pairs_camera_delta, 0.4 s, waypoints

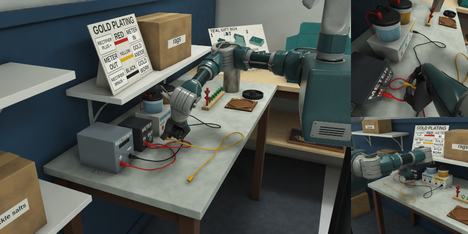R -38 86 1245, -49 81 31, 43 -8 90, 1, tips 18 35 106, 19 57 108, 7 45 64, -10 42 57, -22 42 52. Base. Camera 614, -1 -92 -40

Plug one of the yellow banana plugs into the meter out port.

position x=-11 y=+10 z=+15 rotation rx=-0.5 ry=+2.3 rz=+0.6 grip=-1 thumb thumb_x=+1 thumb_y=+4 thumb_z=-2 index index_x=+0 index_y=-5 index_z=-3 middle middle_x=+0 middle_y=+0 middle_z=-1 ring ring_x=+0 ring_y=+1 ring_z=+0 little little_x=+1 little_y=+0 little_z=+0 | base forward=+0 left=+0 turn_left=+0.0
